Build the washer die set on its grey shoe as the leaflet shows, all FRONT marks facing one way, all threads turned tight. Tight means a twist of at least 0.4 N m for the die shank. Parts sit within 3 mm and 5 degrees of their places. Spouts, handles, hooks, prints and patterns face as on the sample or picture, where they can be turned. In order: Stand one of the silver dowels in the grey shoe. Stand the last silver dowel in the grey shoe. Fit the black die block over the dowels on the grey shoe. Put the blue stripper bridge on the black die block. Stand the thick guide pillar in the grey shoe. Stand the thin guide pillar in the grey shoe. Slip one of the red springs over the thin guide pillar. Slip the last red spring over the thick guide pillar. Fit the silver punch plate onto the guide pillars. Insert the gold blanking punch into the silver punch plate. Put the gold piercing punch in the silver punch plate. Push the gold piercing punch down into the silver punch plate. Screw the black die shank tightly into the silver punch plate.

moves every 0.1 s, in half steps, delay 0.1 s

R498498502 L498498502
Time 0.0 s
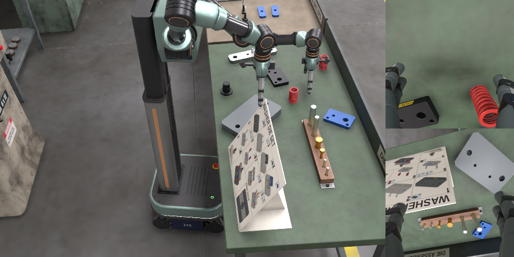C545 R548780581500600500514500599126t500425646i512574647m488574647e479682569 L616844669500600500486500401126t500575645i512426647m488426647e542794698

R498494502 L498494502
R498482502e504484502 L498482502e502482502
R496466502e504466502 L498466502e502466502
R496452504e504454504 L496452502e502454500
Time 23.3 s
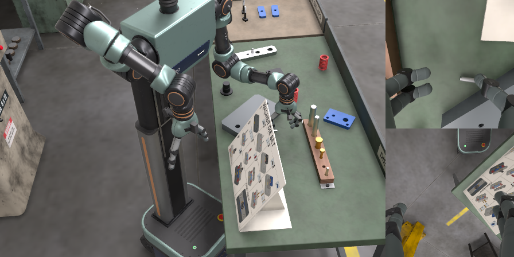C545 R481751480500600500564500576126t500425646i512574647m488574647e417653508 L576847597500600501400500494059t500544644i512468633m488468632e518799649

L481502508500460500500t500488488i500499500m500499500
L483502508500458500500t500492497i500502498m500502499
L483502508500460500500t500502502m500501500
L483502508500458500500t500501499
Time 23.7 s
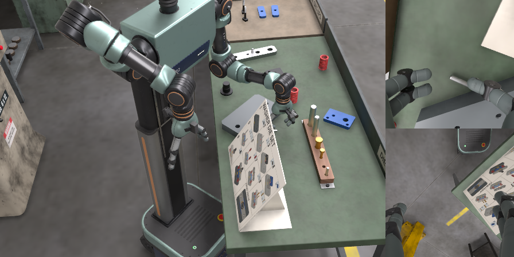C545 R481751480500600500564500576126t500425646i512574647m488574647e417653508 L573848599500600501406500465046t500532634i512469631m488469631e515799651

L483500508500460500500t500499495
L485500507500460500500t500498497i500502500m500502499
L483502508500460500500t500495498i500505499m500505498
L485502507500460500500t500500499i500501500m500501499
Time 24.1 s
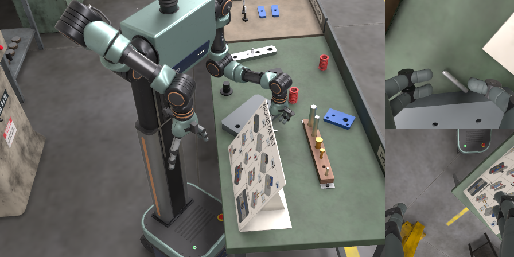C545 R481751480500600500564500576126t500425646i512574647m488574647e417653508 L569848600500600501421501439045t500533631i512470630m488470630e511799652

L485502507500458500500t500496497i500502499m500502499
L486502505500460500500t500500498i500497501m500497501
L488502505500460500500t500500499
L492502505500462500500
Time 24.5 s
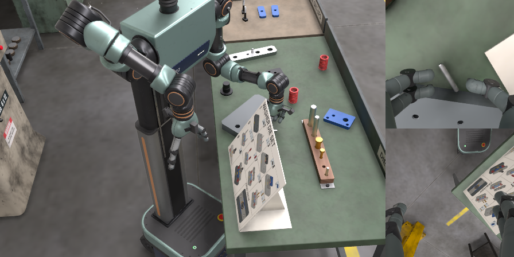C545 R481751480500600500564500576126t500425646i512574647m488574647e417653508 L566849601500600501442501418041t500530629i512472630m488472630e508799653

L494502505500476500500i500499500
hold
hold
L500498502
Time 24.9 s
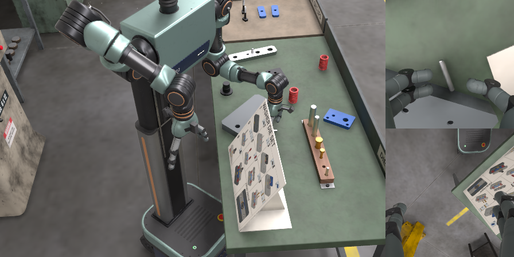C545 R481751480500600500564500576126t500425646i512574647m488574647e417653508 L566849601500600501455501411044t500531629i512470631m488470630e507799653

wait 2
L502514504498498498500
L505526506498496498500
L503528506
L500522504
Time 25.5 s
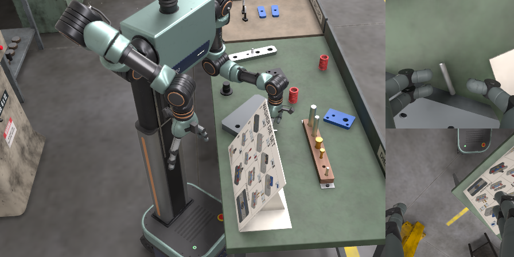C545 R481751480500600500564500576126t500425646i512574647m488574647e417653508 L566852601500600500456500410044t500531629i512470631m488470630e507798654

L498520502
L500520500
L500520500
L500518502
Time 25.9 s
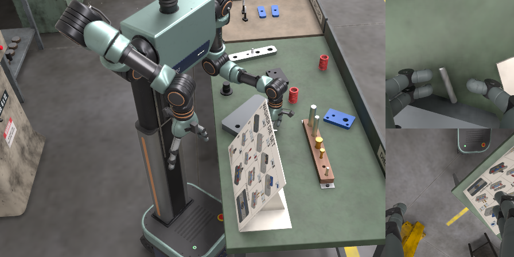C545 R481751480500600500564500576126t500425646i512574647m488574647e417653508 L566857602500600500456500410044t500531629i512470631m488470630e507798654

L498516502
L498512502
L498506502
hold
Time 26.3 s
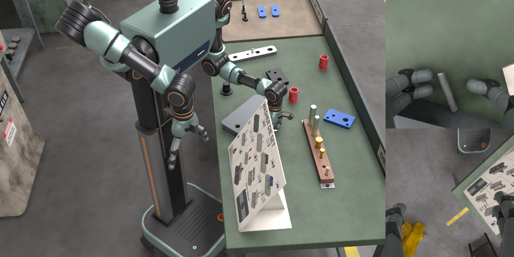C545 R481751480500600500564500576126t500425646i512574647m488574647e417653508 L567860601500600500456500410044t500531629i512470631m488470630e507798654

hold
L500500502
Lt500495500i500504500m500504500
L498500500t500494500i500505500m500505500
L496500498
